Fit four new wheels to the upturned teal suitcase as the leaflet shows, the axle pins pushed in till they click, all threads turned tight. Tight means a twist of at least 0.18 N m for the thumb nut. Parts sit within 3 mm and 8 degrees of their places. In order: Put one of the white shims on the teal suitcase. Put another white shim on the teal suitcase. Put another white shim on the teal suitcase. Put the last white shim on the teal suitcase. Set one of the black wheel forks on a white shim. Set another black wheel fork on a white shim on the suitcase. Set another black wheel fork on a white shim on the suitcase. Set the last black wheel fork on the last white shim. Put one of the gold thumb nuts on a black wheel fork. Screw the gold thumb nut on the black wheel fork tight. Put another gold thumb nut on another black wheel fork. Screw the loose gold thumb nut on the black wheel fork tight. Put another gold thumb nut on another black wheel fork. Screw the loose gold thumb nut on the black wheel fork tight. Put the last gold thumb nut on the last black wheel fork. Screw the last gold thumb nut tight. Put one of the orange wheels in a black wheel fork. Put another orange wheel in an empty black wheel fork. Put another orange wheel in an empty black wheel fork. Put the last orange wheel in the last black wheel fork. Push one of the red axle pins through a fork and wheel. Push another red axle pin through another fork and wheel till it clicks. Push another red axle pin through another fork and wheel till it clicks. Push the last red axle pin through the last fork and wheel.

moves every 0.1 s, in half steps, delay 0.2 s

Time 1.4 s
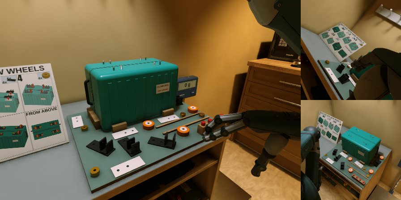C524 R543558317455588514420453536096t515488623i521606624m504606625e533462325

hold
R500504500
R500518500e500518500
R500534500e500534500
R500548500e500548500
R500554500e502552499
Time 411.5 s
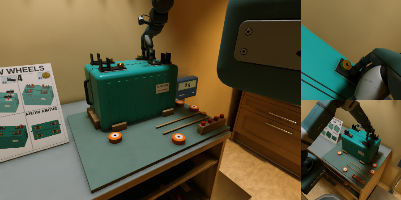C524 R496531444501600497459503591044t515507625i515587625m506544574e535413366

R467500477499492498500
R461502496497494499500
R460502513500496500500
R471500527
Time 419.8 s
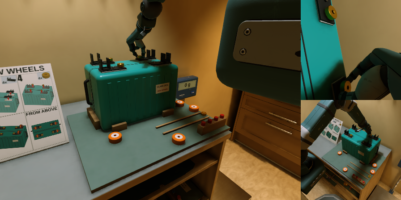C524 R486531453523591534417500556011t513526624i515560625m506545563e529419367

hold
R506500500498502501500
R506500500491512505500
R506500500485522511500
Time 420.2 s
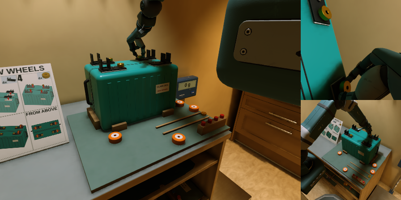C524 R486531454522592532418500557011t514526624i518560625m506545563e529419367

R507500502482528515500
R508500504480530517500
R508500504480532517500t507518494i500481492
R508500504482532517500
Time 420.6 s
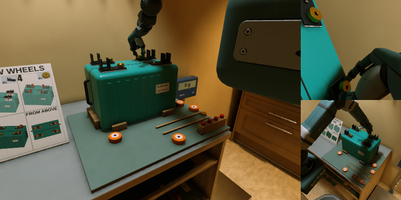C524 R486531454518596520428499569011t513526624i519560625m506545563e530420368

R510500505485532518500
R510500505489530518500
R510500503494520513500
R509500501496510506500
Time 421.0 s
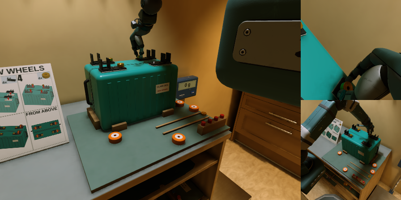C524 R486531454508600505445500583010t518528623i516560625m506545563e530421369

Rt502515496
hold
hold
R509500501496512508500
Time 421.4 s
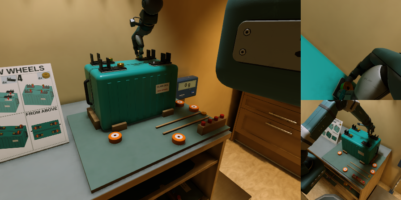C524 R486531454505600503450500587010t518528623i516560625m506545563e531421369

R511500502492524515500
R513500502492530520500
R513500502492532520500
R513500502493532522500
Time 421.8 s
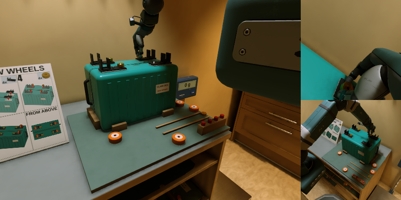C524 R486531454496600499462499592010t517528623i516560625m506545563e531421369

R515502499493532522500
R515502499495530523500
R515502499497530522500
R515500499497520516500
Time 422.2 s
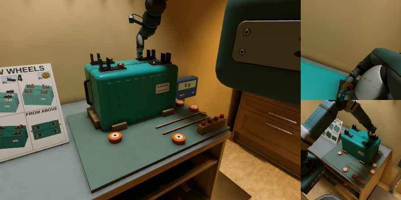C524 R486531454480598497483500598010t516528623i516560625m506545563e532420369

hold
hold
Rt502513497i502485495
Rt501505499i501494498
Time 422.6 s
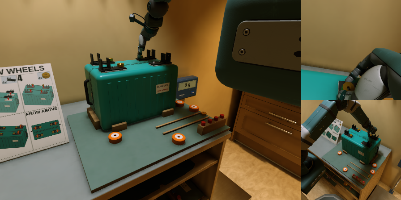C524 R486531454474596498491500600010t516527624i516560625m506545563e533420369

Rt500499500i500501500
Rt500497500i500503500
Rt499495500i500504500
Rt499494500i500508499m500500502
Rt499498501i499508500m500498507
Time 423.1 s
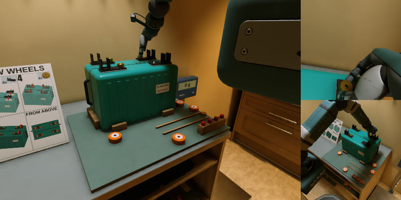C524 R488531454474596498492500600015t516524624i516564625m506545563e533420369

R500500500500500500500i499505500m500499508
Rm500499508
R498500501501490491500m500500505
R496500499502478482500m500500502
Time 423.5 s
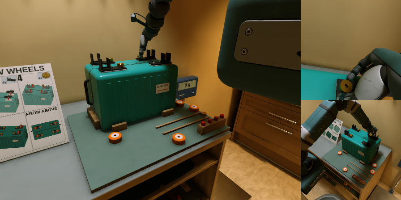C524 R488531454474596498492500600020t516522625i515571625m506543571e533420369

R494498500503472478500m500500502
R496498499505470477500
R496500499506470479500
R496500499507470478500
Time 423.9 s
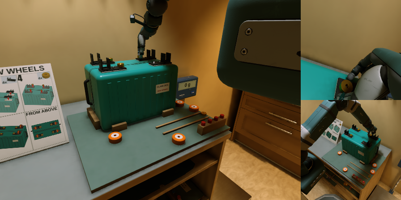C524 R487531454488599497473500596020t516522625i515571625m506543574e532420369

R496500499508470480500
R497500497508470480500
R497500497511470482500
R497500497513468481500
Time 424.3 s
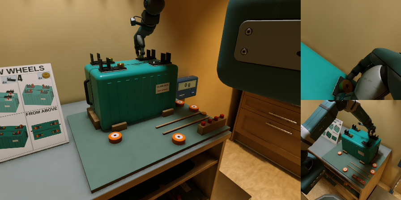C524 R487531454503600501453500588020t516522625i515571625m506543574e531421369

R497500497513470481500
R497500497513470483500
R497500497515470482500
R496502495516470484500
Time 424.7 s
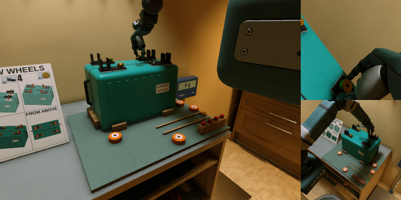C524 R487531454515598513434500575020t516522625i515571625m506543574e530420368

R498502494518472483500
R499502496518474485500
R499500498511484490500
R499500498505494496500
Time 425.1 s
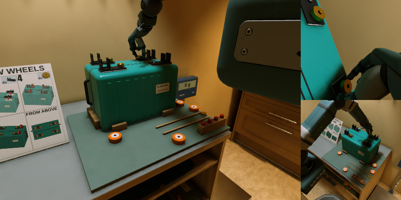C524 R487531453522593529420500560020t516522625i515571625m506543574e529420368

hold
R500500500500500500500
Rt500506499i500496500
hold
Ri500496500
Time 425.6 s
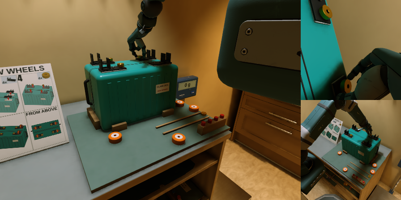C524 R487531453522592532418500557020t516522625i515571625m506543574e529419367

Rt499503500i500496500
Rt499498500i500496500
Ri500495500
Rt500503499i500497499
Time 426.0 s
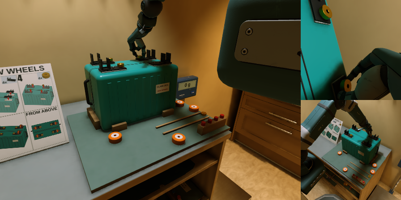C524 R487531453522592532418500558013t515527624i515566625m506543574e529419367

Rt501512498i502490497m500501498
Rt502519495i503483494m500500497
Rm500500497
Rt501514496i502487496m500500497
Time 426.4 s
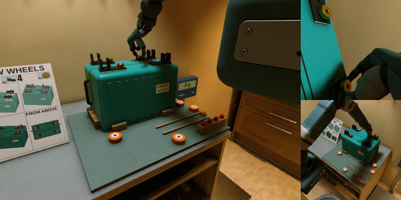C524 R487531453522592532418500558012t515527624i515564625m506544573e529419367

Rt500508498i500493498m500500497
Rm500500497
Ri501492498m500500497
R500500500498502501500m500500497
R501498502492510507500
R499498504485520511500i501492498m500500497
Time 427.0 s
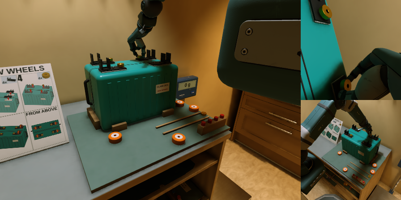C524 R487531453522592532418500558010t515529624i515563625m507544567e529419367

R501498504482526517500
R502498506482530517500
R504498505485530518500t503509498m500501498
R504498505485530518500t503510498i501492498
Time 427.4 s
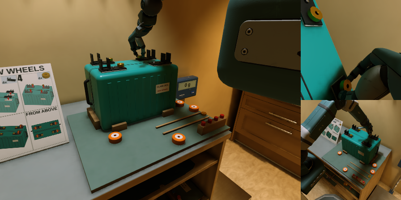C524 R487531453518597519428500569010t514528624i515563625m507544564e530420368

R503498503487530517500t504510498
R503500503489530518500t504513497i501490497
R503500501494520513500t505515496i501489496
R503500501t506517495i502487495
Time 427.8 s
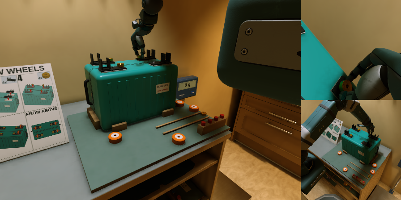C524 R487531454508600505445500583011t512528624i516562625m507545563e531421369

Rt508519495i503485495
Rt508521493i503484494
hold
Rt508521493
R503500501497506503500
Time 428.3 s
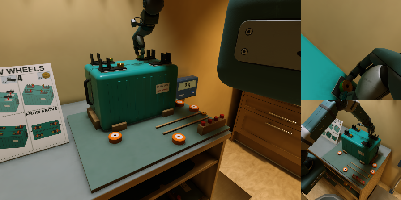C524 R487531454505600503450500587009t512529624i517562625m507545563e531421369

R503500501493518511500
R505500503491528518500t509520494
R505500503492530520500
R507500502493532522500
